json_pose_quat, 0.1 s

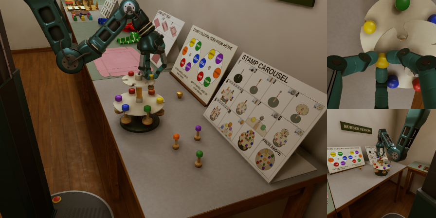R 446 45 1061, 1 -1 -100, -98 19 -1, 14, tips 0 -15 151, 14 8 151, -14 8 152. Base. Camera 452 -903 1451, 4 87 -49, 100 -3 2
{"arm": {"position": [0.446, 0.045, 1.061], "rotation": [0.000, -0.636, 0.771, -0.006], "gripper": 0.014, "thumb": [0.000, -0.015, 0.151], "index": [0.014, 0.008, 0.151], "middle": [-0.014, 0.008, 0.152]}, "base": [0.000, 0.000, 0.000]}

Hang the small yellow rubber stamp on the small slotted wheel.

{"arm": {"position": [0.447, 0.045, 1.057], "rotation": [-0.001, -0.636, 0.771, -0.005], "gripper": 0.000, "thumb": [0.000, -0.009, 0.148], "index": [0.006, 0.003, 0.147], "middle": [-0.006, 0.004, 0.147]}}
